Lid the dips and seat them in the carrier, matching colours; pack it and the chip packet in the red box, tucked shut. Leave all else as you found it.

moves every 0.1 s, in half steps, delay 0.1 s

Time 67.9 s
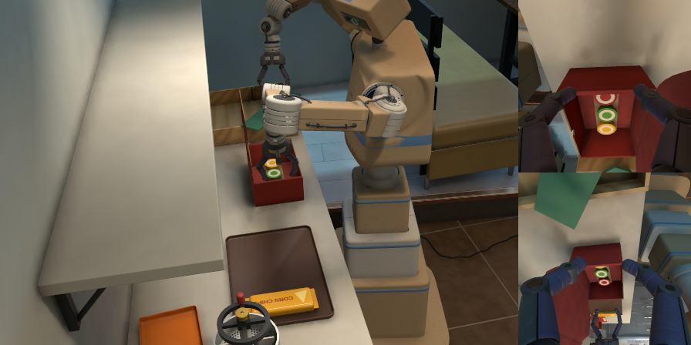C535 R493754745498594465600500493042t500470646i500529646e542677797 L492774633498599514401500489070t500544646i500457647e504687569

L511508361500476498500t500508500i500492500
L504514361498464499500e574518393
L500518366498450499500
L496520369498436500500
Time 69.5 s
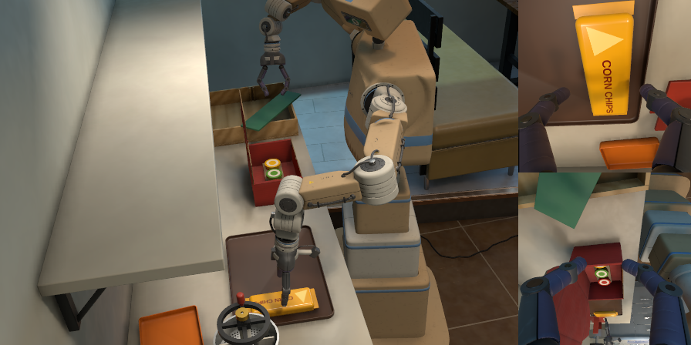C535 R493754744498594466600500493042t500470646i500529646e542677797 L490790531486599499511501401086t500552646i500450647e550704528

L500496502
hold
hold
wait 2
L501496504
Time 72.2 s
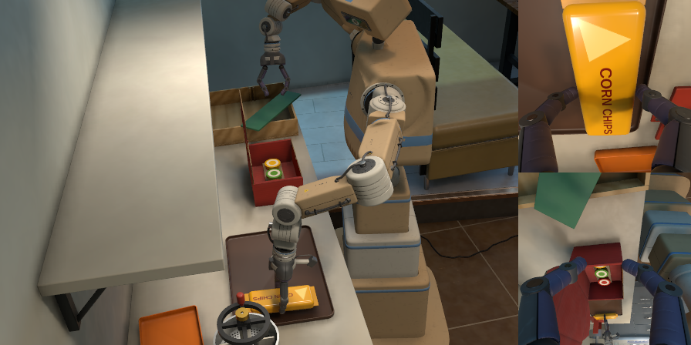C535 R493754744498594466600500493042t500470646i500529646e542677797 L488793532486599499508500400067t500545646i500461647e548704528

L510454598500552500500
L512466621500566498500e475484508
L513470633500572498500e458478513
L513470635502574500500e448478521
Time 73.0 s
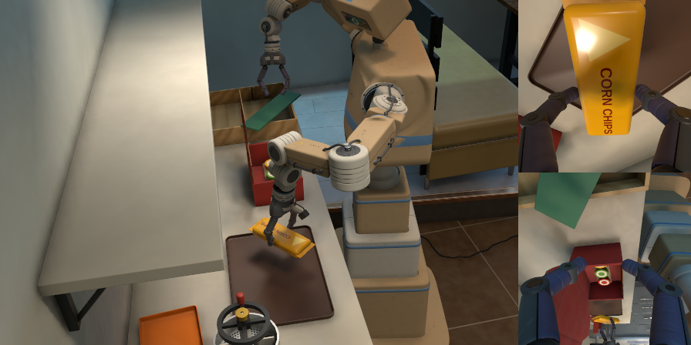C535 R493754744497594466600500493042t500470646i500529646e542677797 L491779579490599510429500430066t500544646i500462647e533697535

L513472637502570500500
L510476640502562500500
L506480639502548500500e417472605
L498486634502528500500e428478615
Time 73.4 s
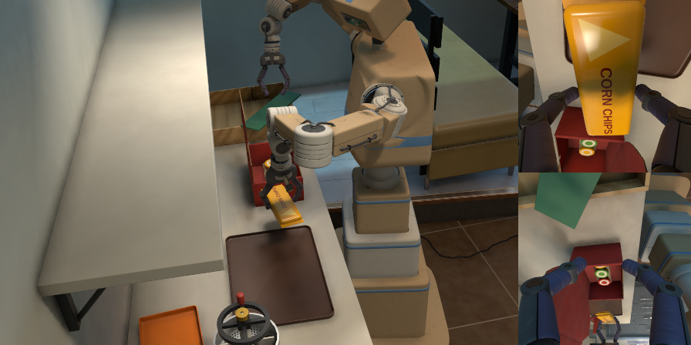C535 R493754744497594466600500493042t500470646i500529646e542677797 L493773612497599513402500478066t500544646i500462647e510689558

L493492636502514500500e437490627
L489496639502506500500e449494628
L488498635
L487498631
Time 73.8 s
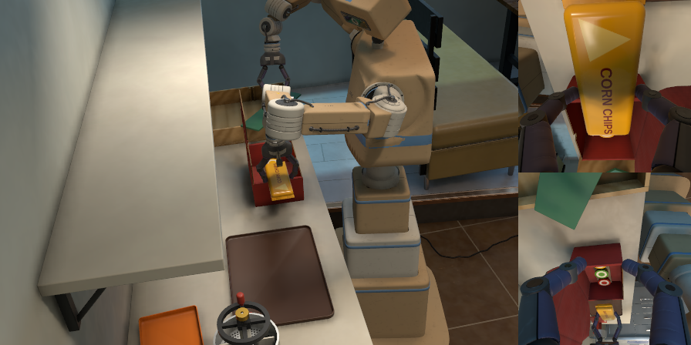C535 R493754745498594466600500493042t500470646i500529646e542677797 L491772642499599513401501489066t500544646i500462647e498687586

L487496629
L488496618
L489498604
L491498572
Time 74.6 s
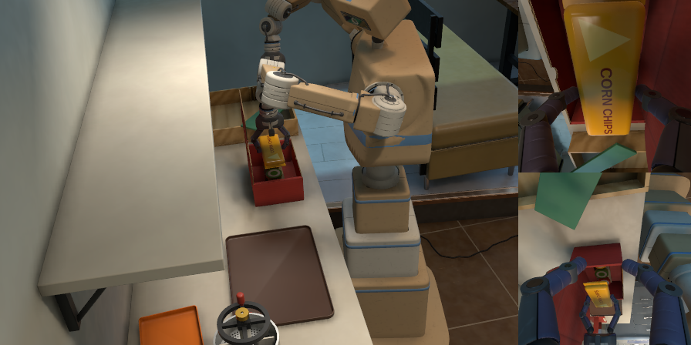C535 R493754745497594465600500493042t500470646i500529646e542677797 L487772679499599513401501489066t500544646i500462647e500688618

hold
hold
hold
L503498495
L502498493
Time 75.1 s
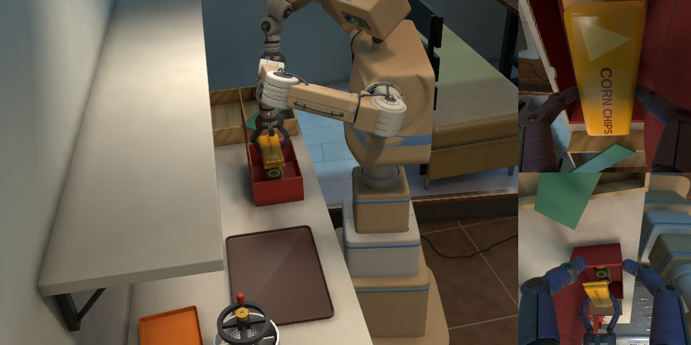C535 R493754745498594465600500493042t500470646i500529646e542677797 L487772678499599514401501489066t500544646i500462647e499688618

L502498493
hold
hold
L503512497
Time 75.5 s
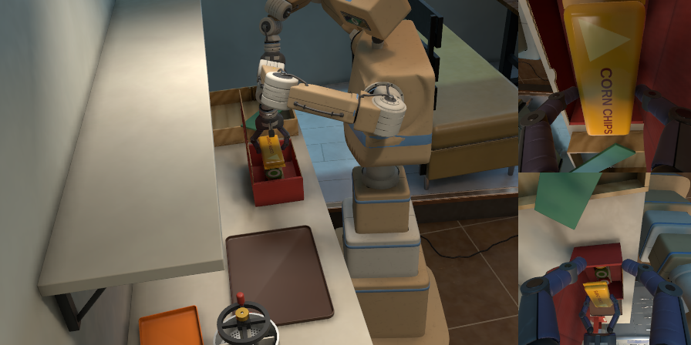C535 R493754745498594465600500493042t500470646i500529646e542677797 L487773678499599514401501488066t500544646i500462647e499688617

L501532498
L502552500
L502564500
L503560497
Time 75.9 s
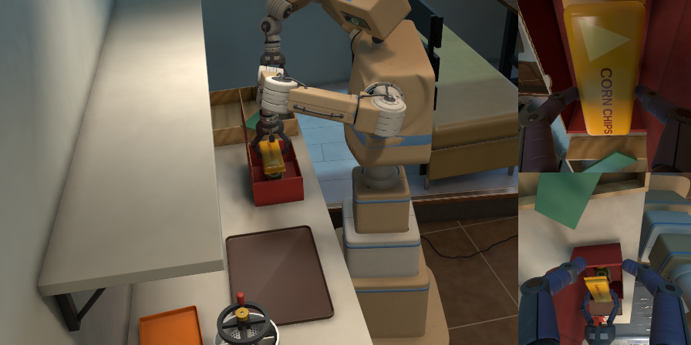C535 R493754745497594465600500493042t500470646i500529646e542677797 L487781678499599514401501488066t500544646i500462647e498696619

L503548497
L501534498
L501520498t500497500i500503499
L503510497t500499500i500501500
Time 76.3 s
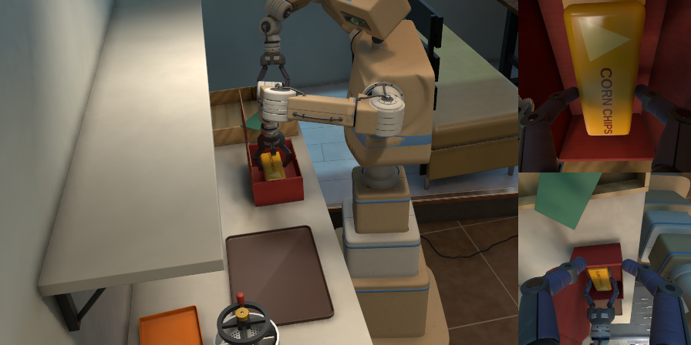C535 R493754745497594465600500493042t500470646i500529646e542677797 L487791678499599514401501489066t500544646i500462647e498701619

Lt500501500i500499500
Lt500503500i500497500
L501498498t500505500i500495500
Lt500508500i500490500
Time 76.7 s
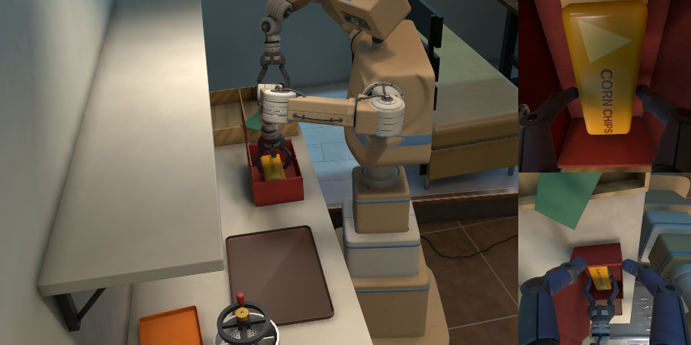C535 R493754745497594465600500493042t500470646i500529646e542677797 L487793678499599514401501489070t500547646i500460647e498702619

Lt500504500
Lt500499500
Li500498500
Lt500498500
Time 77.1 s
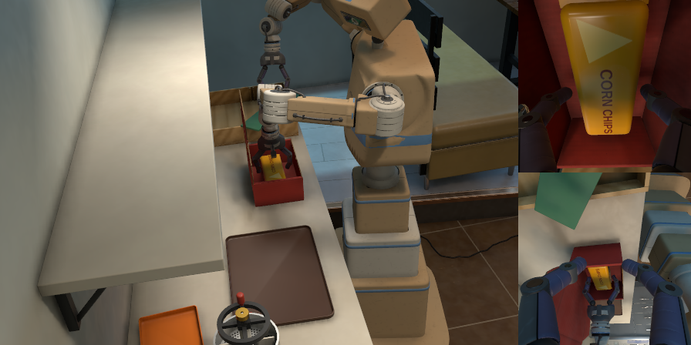C535 R493754745498594465600500493042t500470646i500529646e542677797 L487793678499599514401501489082t500549646i500451647e498702619

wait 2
L501484498
L501466498e502472501
L503440497
L507420494t500495500i500506500
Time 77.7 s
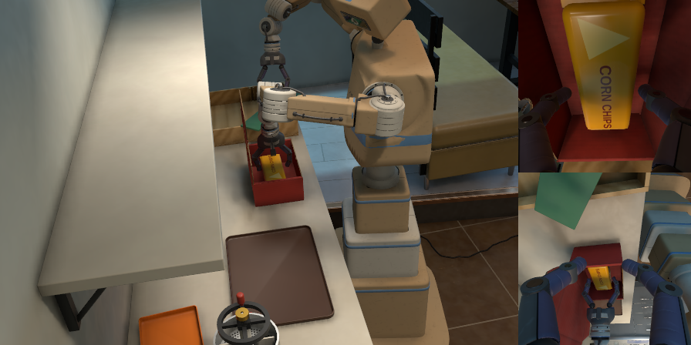C535 R493754745498594465600500493042t500470646i500529646e542677797 L487789678499599514401500488082t500549646i500451647e498699619

L513414478t500499500i500502500
L517424463t500497500i500505500
L517446463t500492500i500505500
L514468474
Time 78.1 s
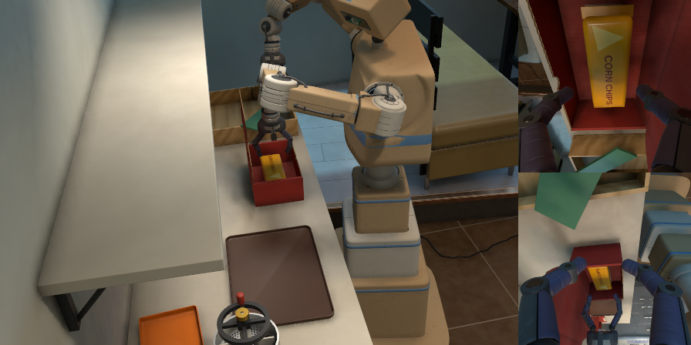C535 R493754745498594465600500493042t500470646i500529646e542677797 L489771673498599514401500488075t500546646i500455647e498686611

L509484485t500498500i500505500
Lt500499500i500502500
Lt500497500i500506500
Lt500498500i500502500
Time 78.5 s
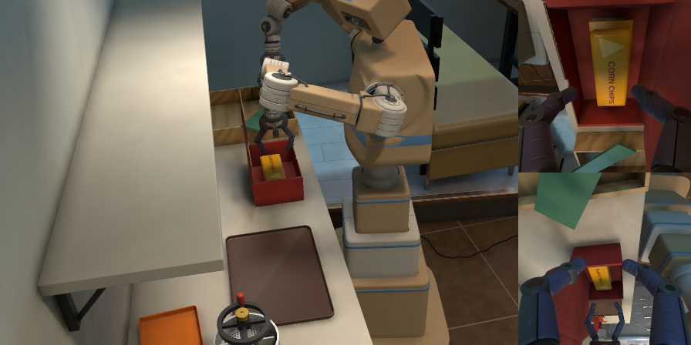C535 R493754745498594465600500493042t500470646i500529646e542677797 L491768671499599514401500488064t500541646i500460647e498685609

Li500501500
B494495505
B485487514
B475479524
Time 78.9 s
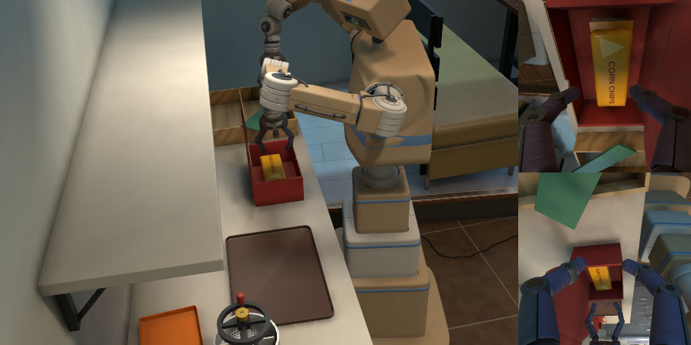C535 R493754744498594466600500494042t500470646i500529646e543677798 L492769671499599514401501487060t500539646i500462647e503685610

B468473531
B463468535
B462468535
B465471533
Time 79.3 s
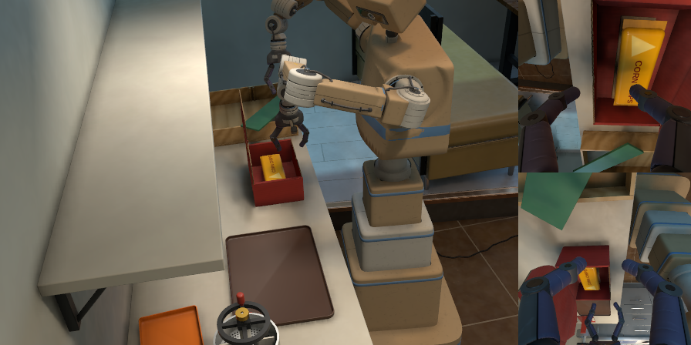C535 R502754748501594465600500504042t500470646i500529646e546677807 L508768675497599514402500478060t500539646i500462647e525685615

B472475527
B479481520
B489491510
hold
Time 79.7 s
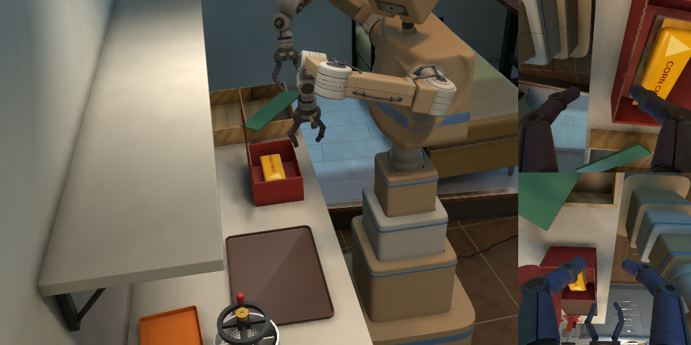C535 R508754752504594465599500511042t500470646i500529646e546677811 L519769679496599513404501471060t500539646i500462647e537685619

hold
hold
hold
R499492494500488506500 L500490492501512504500t500498500i500502500
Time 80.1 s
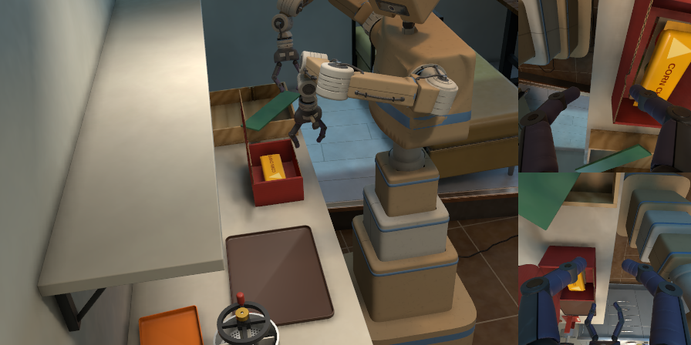C535 R507754751504594466599500511042t500470646i500529646e547677811 L518769678497599514404501471060t500539646i500462647e537685619

R485488483497472513500 L487482474502526508500t500495500i500505500
R469480467495452520500 L473470451503546514500
R458472457493434529500 L463458435505564519500t500495500i500505500
R451468450492420535500 L456450424506578523500t500495500i500505500
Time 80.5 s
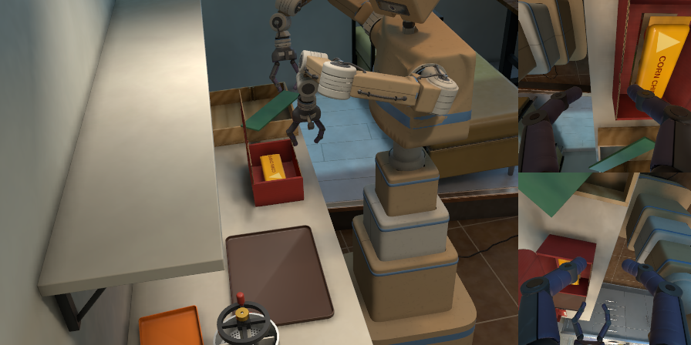C535 R502751747503593464592512537042t500470646i500529646e542675806 L514764671493598517400493497052t500534646i500466647e540681608

R449468451491416537500 L455448420504584526500t500492499i500512498
R447468451491414539500 L453448419504586526500t500498500i500503500
R444468450489412540500 L451446418504588526500
R444470450489414540500 L449446420505588528500
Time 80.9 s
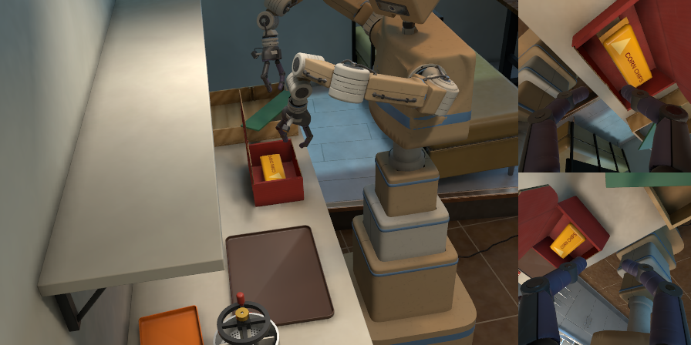C535 R490745736502591459545536582042t500470646i500529646e536670794 L503753654489596527420475555039t500529646i500473646e547675592

R443474452489416540500 L449448420507586527500e525476475
R438482460490414542500e463508425 L450452424505586528500
R436492468490416542500 L448458433503586530500
R433502478490420542500 L443472446504586532500
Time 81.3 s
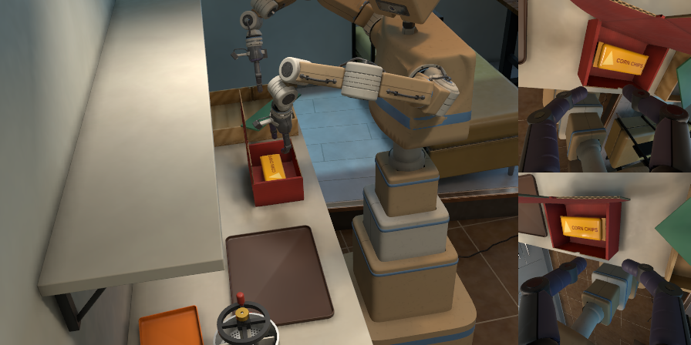C535 R477740726505589454477546586042t500470646i500529646e529671778 L492743638491592538474461588042t500530646i500471647e551670590

R433508486489426540500 L438486458505586536500
R451510492493446531500 L437500472505578536500
R470508497495466522500 L442508483507570535500
R488502501497484511500 L461508491505552528500
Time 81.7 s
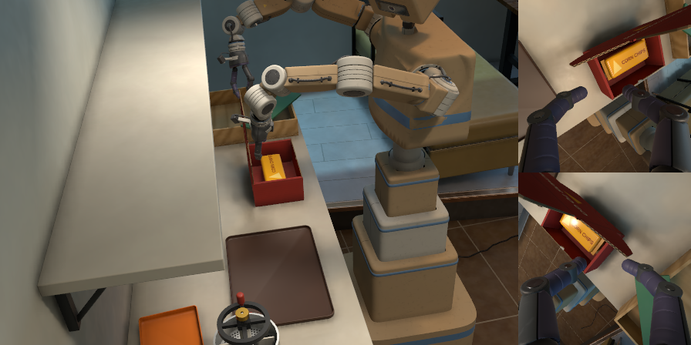C535 R464742722506587451430538560042t500470646i500529646e524677767 L477741629494588547539459582042t500530646i500471647e544675599

L479506497502532518500
L492502500502516510500
hold
R504498499
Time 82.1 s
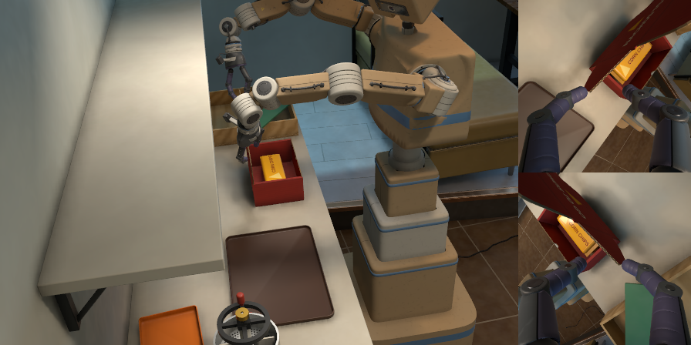C535 R462743723506587450426537556042t500470646i500529646e524678767 L472742629495587550560463571042t500530646i500471647e542680602

hold
hold
hold
R506498500 L507498502
R509498502 L507498504
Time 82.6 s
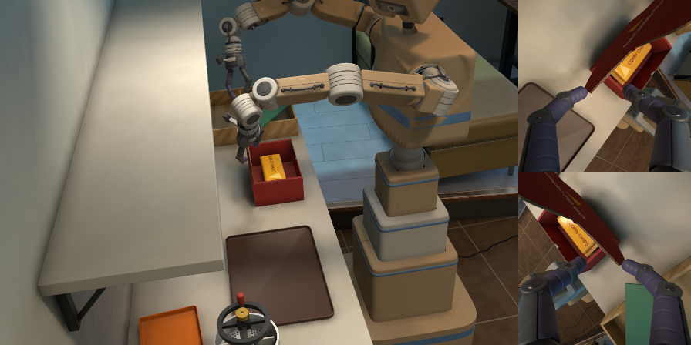C535 R462743722506587450426537557042t500470646i500529646e524678767 L472742629495587550560463571042t500530646i500471647e542679601

hold
R504498501
hold
hold
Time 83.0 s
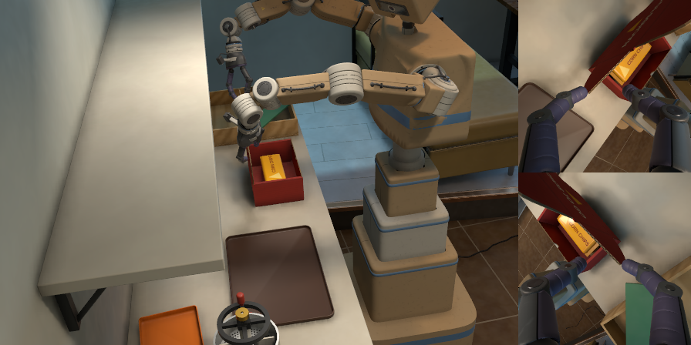C535 R463743723505587450426537557042t500470646i500529646e524678767 L473742629495587550560463571042t500530646i500471647e542679601

R502514491 L500514508
R500530482 L496530517
R500540473 L494542524
R501542471t500501500i500499500 L496544526t500499500i500501500
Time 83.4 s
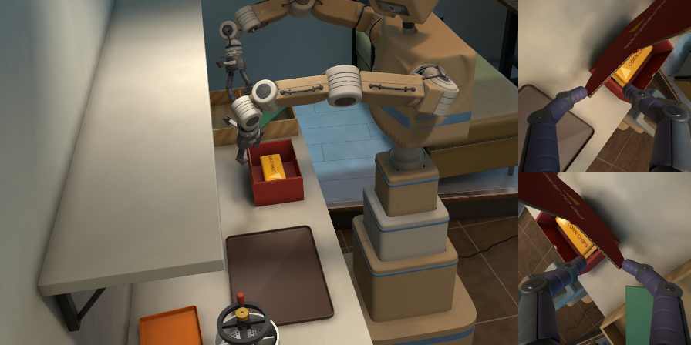C535 R462747720506587450426537557042t500470646i500529646e522681765 L471747631495587550560463571042t500530646i500471647e540683603

R504532476t500508498i500489497 L500534523498498500500t500493498i500511497
R506520482504504501500t500505500i500496500 L503520520496496499500t500495500i500504500
R507510488507518494500t500506499i500491499 L506510515496482493500t500494499i500509498
R509502494507534486500t500514496i500481494 L508502508499466486500t500486496i500520493
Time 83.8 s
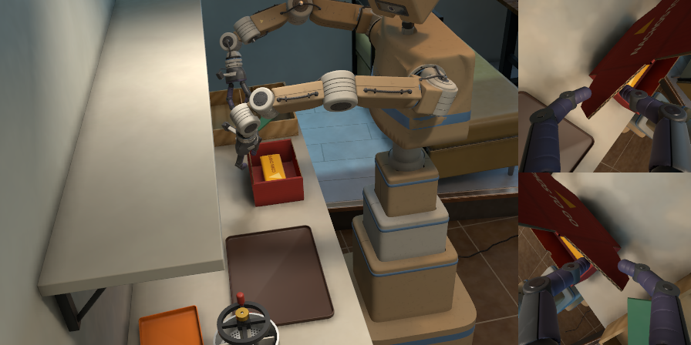C535 R462754715505587452427537558031t500475645i500523645e521684763 L470754636495587548559463572031t500525645i500477645e539686605

R511500495505544480500t500503499i500496499 L510500506498456482500t500497499i500505499
R512498497506548482500t500512496i500484494 L509498504498452482500t500488496i500516494
R512498499505544488500t500494503i500510504 L512498505497456486500t500506503i500489504
R516498498504538493500t500493504i500511505 L516498506496462491500i500488505
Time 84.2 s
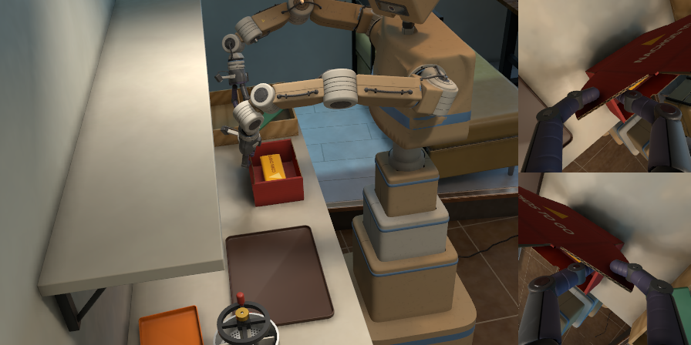C535 R463755714501589455456541580013t500483643i500513643e522682764 L471755637491589544526459587013t500517643i500487643e540683604

R522498497506542492500t500492504i500513505 L522498507496458491500t500508504i500486505
R526498496508552490500t500494502i500509503 L525498508497448488500t500505502i500490503
R529498491505562486500i500506501 L526498514499438486500
R530498488502570485500t500498500 L525498518500430484500i500496501
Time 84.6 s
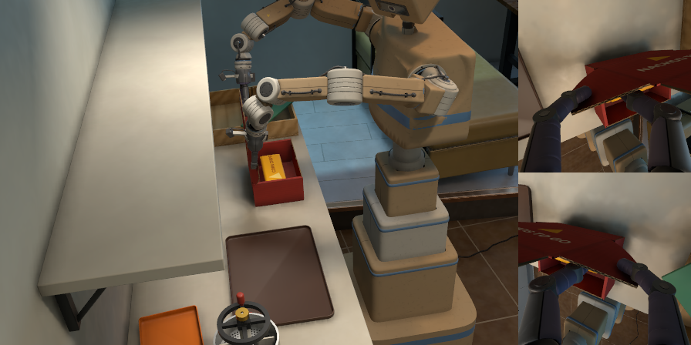C535 R466755713492591460489539592033t500475647i500525648e524679770 L475755639484591537491461592033t500524647i500475648e543680598

R529498484501574481500i500503500 L524498523504426483500i500498500
R526498481499576480500t500501499i500501500 L521498526506424482500t500501500i500499500
R521498478496572483500i500500499 L516498525508426484500i500501500
R517498479494568485500t500502499i500499499 L513498526509432485500t500499499i500502499
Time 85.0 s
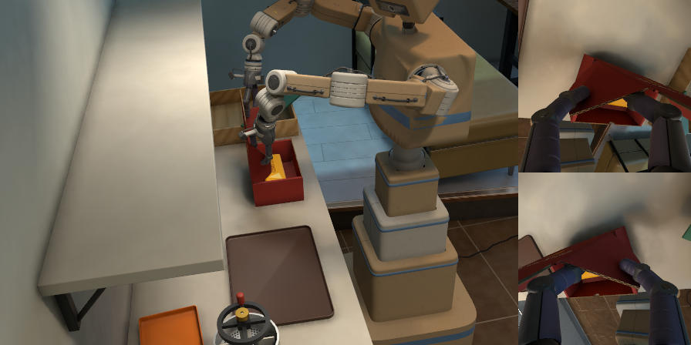C535 R471755710484593467543537582035t500475647i500527648e523680770 L478755643477593529441463572035t500525647i500473648e543681596

R516498480492562485500t500503499i500496499 L510498524511438487500i500502499
R512498481493552489500t500509497i500487496 L507498521510448491500i500503499
R515500484493546496500t500516495i500476492 L511500518509454496500t500498499i500504498
R517502487492536502500t500521492i500469487 L516504517507464502500t500491497i500513496
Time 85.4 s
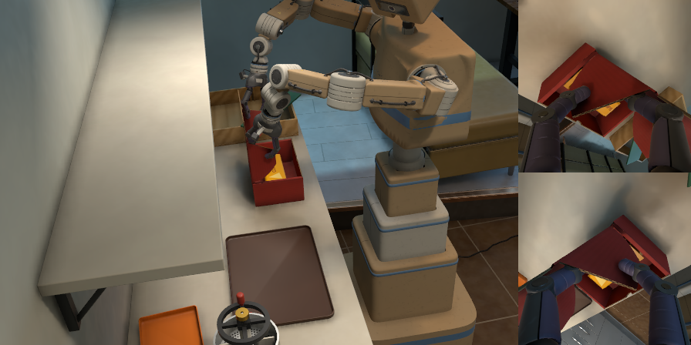C535 R473755706479593471574535558031t500477646i500524647e523681769 L479755647473593524416465540034t500525646i500475647e542682597

R524506496492524510500t500516494i500476490 L523506511505476511500t500485495i500521492
R526510504494512518500t500510496i500488495 L526508506502488518500t500478492i500530487
R529514507496506524500t500508498i500494498 L532514502500494525500t500478491i500530486
R533520508495504528500t500506499i500497499 L535520501499496529500t500482494i500521491
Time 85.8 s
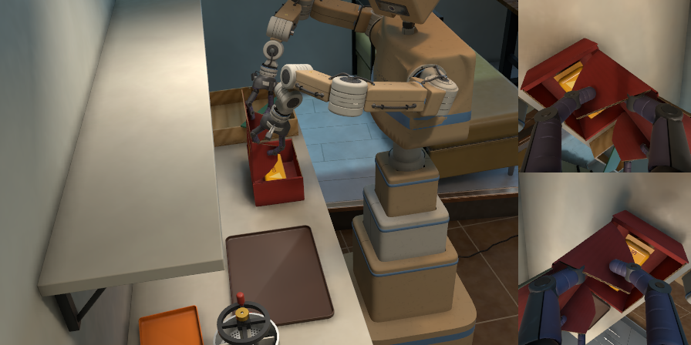C535 R478756704464589471578546542016t500481645i500514644e523683774 L484756650459589521414454524019t500521645i500486644e544685592

R537526509494504532500t500504499i500499500 L539526499498498533500t500487496i500511496
R537530509494502534500t500503500i500501501 L541530498499498535500t500491498i500505499
R535534510495502536500t500503500i500503502 L539534499499498537500t500493499i500502500
R531536509494502534500t500502500i500504502 L534536498500498535500t500495499i500499501
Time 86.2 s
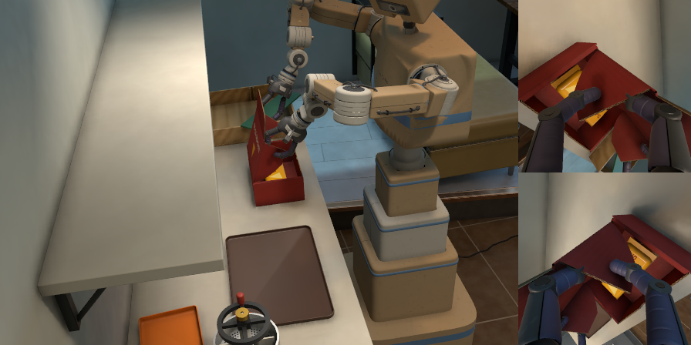C535 R485761704442575469563566540019t500479646i500514644e522688775 L491761651436575518430434526017t500521645i500488643e544691588

R527536508493502531500t500501499i500504501 L528536497499498531500t500496499i500497502
R522532507494502526500 L524534498500498525500t500496499i500495502
R516526506497500519500t500501499i500503500 L518526498500498518500t500496499i500495502
R511516503499500513500 L512518497501498512500t500497499i500496501
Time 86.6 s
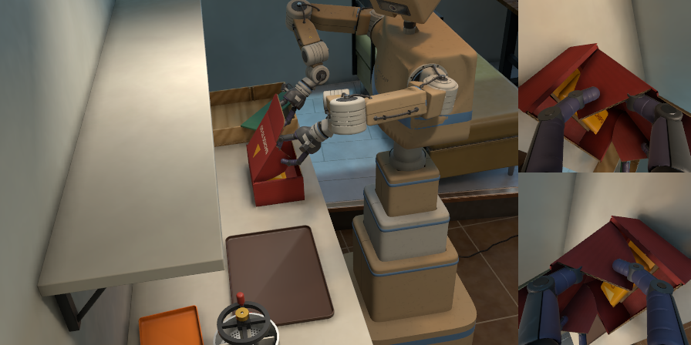C535 R490767705426559466547580537025t500477646i500518646e519696770 L496767652421558517447420527022t500523646i500485645e541700592

R510506506508496506500t500501500i500503501 Li500496501
R508498506518490500500t500498500i500507501
R510492508530486497500t500494500i500510501 Lt500497500
R515490509532482496500t500495500 L506500499t500495499i500500501
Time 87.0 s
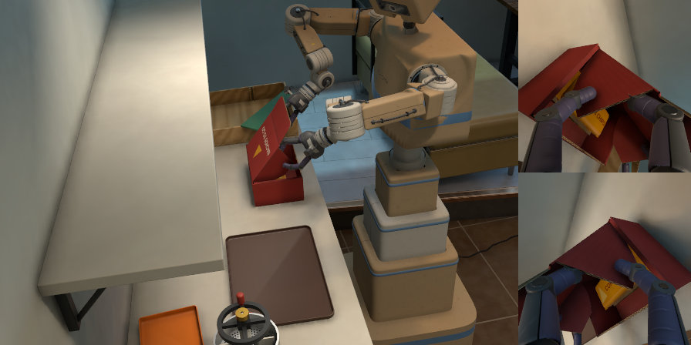C535 R491768706425558467541579545029t500475646i500521646e519696767 L496768651418555517451417527026t500525646i500482645e541702592

R522490507512480497500t500493500i500509500 Lt500493498i500503499
R529490509489480497500t500495500i500506500 Lt500493498
R532490511476480496500t500494500i500506500 Lt500494499i500502500
R528488514472478495500t500495500i500506500 Lt500495499i500501500
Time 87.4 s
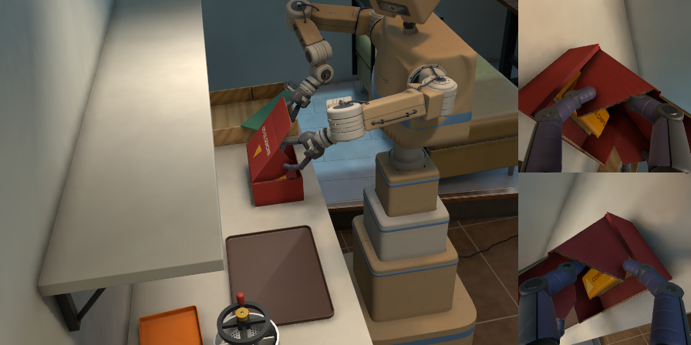C535 R496767708433562460535574557048t500467646i500532646e523699786 L496768651418555517450417527026t500524646i500482646e541702592

R517490529468476498500t500495500i500506500
R505490544467476500500t500498500i500503500 Lt500496499
R496490542468484494500t500495500i500505500 Li500499500
R493492522469492483500t500498500i500502500
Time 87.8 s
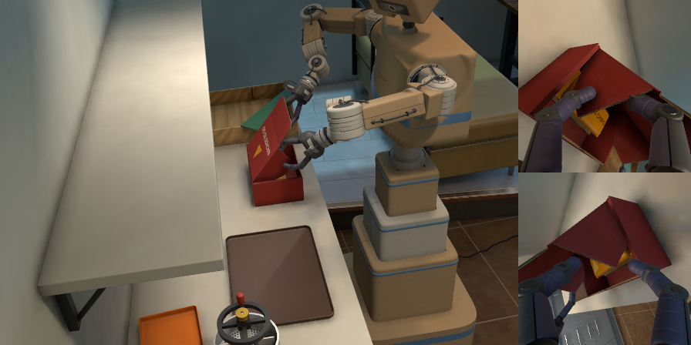C535 R499766714443554438531584545059t500462646i500537646e544714815 L496768652418555517450417527026t500524646i500482646e541702592

R491496506472496472500t500494500i500506500 Lt500497499
R488498503476498469500t500498500i500502500
R488496501480498468500t500493500i500507500 Lt500495499i500501500
R485496500482498467500t500498500i500502500 Lt500492499i500505499
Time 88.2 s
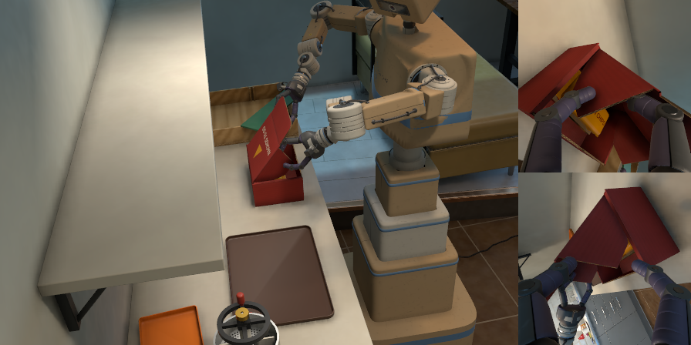C535 R497766716455551426547583529068t500457646i500542646e547713818 L496768651418555517450417527027t500524646i500481645e541702592

R483496498484498467500t500493500i500508500 Lt500490497i500509497
R481494499484498467500t500498500i500503500 Lt500491498i500507498
R483494498486500470500t500493500i500508500 Lt500495499i500505499
R484494496487500474500t500498500i500502500e482494486 Lt500497500i500502500
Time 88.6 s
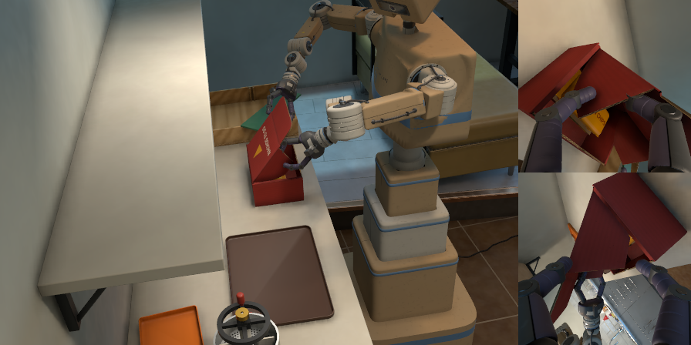C535 R493765716469551420566572520079t500452646i500548647e545712816 L496768651418555517450418527023t500521645i500482645e541702592

R487494497491500480500t500492500i500508500 Lt500498500i500501500
R489496497493498481500t500499500i500501500 Li500499500
R493496498495498487500t500493500i500508500 Lt500498499
R500498498498500492500
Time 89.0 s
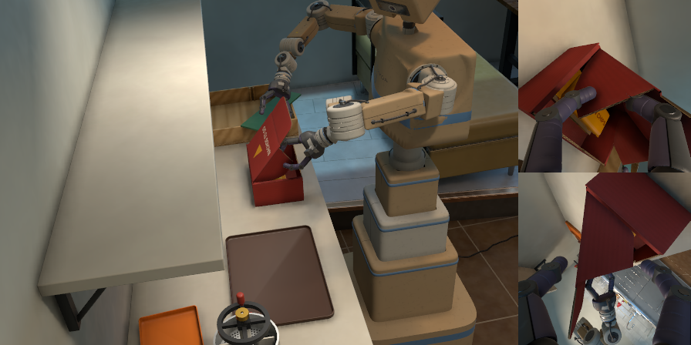C535 R490764716477549416577562516090t500446646i500553647e542711814 L496768651418555517450418527024t500522646i500482645e541702592

R501500498499500496500t500495500 Lt500499500i500498501
R501498498
R502498500500500500500
R504496499
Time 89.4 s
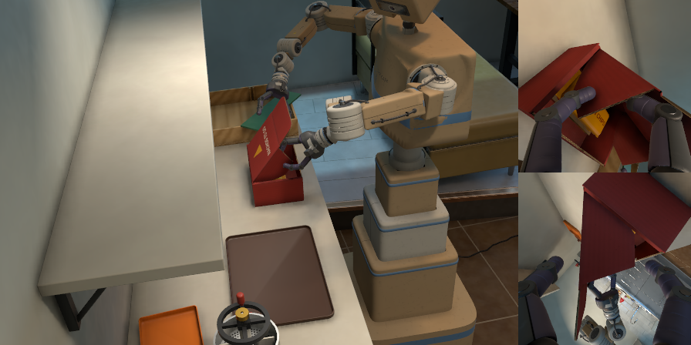C535 R490765716479549415578560515101t500441646i500559647e542711814 L496768651418555517450418527026t500523646i500481646e541702592

hold
hold
R504502491
R505506480500502500500
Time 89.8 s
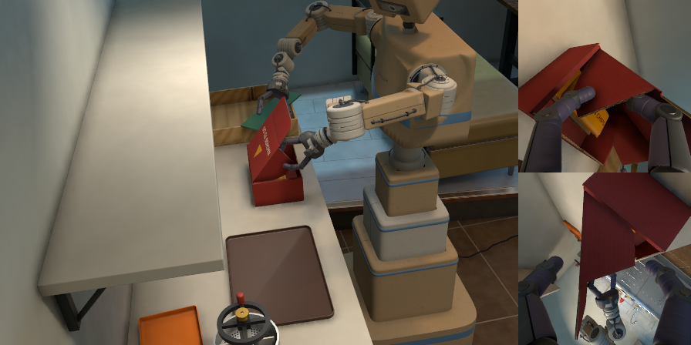C535 R490765716479549416578560515101t500441646i500559647e542711814 L496768651418555517450418527026t500524646i500481646e541702592

R504512468500504500500
R502518458 L506500499
R498522457
R494522458 L506500499500502500500
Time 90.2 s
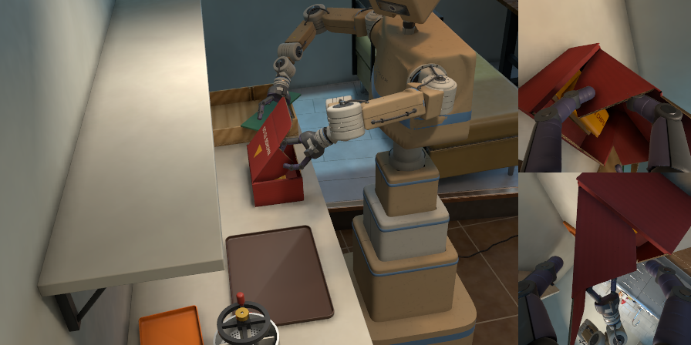C535 R490768708478549416579560514101t500441646i500559647e538715809 L496768651418555517450418527026t500524646i500481646e541702592

R494516468
R500508482t500502500i500498500
R504504491t500506500i500494501
R505502495t500502500i500499500 Li500499500
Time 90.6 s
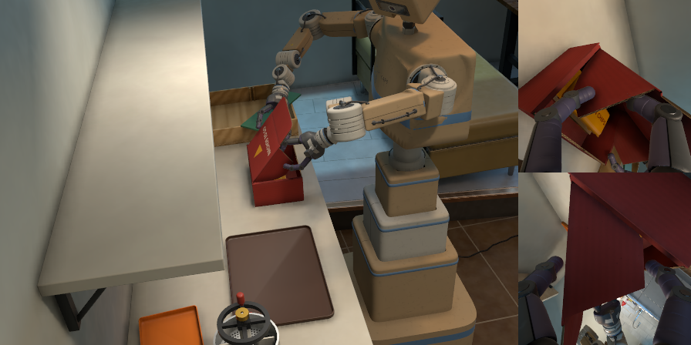C535 R489772703477549416579560514100t500442646i500558647e535717805 L497768651418555517450418527027t500524646i500481646e541702591

Rt500503500i500495500 L507498496495504497500t500499499i500498500
R501496498500502500500t500513500i500479500 L509496496484510496500i500497501
R499494496t500502500i500496500 L513492493473514492500t500506500i500491501
R500494498498502500500t500498500i500500499 L515488494467518490500
